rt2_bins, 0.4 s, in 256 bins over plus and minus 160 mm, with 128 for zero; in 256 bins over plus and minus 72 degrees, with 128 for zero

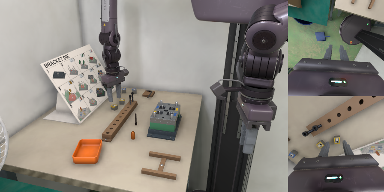R 88 -529 64, -1 1 -100, 100 0 -1, 44. L 299 138 186, 1 0 -100, -86 -50 0, 24. Camera 841 251 531, -72 -57 -39, -62 79 -1

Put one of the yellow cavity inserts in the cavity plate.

0 128 126 122 128 128 128 152 128 128 128 128 128 128 199
